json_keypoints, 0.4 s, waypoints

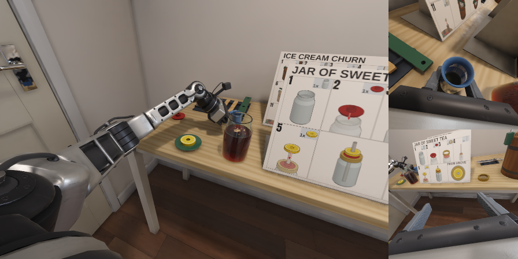R 291 -357 173, 79 47 -39, 52 -85 3, 110. L 628 249 30, 46 -64 -62, -81 -58 0, 49. Base. Head 38 33. Camera 110 55 351, 66 52 -54, 62 -79 0
{"right": {"points": [195.6, -414.1, 219.3, 256.6, -302.0, 171.0, 324.5, -412.8, 174.5]}, "left": {"points": [572.9, 325.8, 104.1, 600.5, 229.3, 29.9, 656.1, 269.4, 30.1]}, "base": [0.0, 0.0, 0.000], "head": [0.664, 0.575]}

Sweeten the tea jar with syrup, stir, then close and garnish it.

{"right": {"points": [195.5, -414.2, 219.3, 256.5, -302.0, 171.0, 324.4, -412.9, 174.6]}, "left": {"points": [572.5, 326.0, 104.7, 602.5, 231.4, 30.5, 653.3, 267.9, 30.7]}}
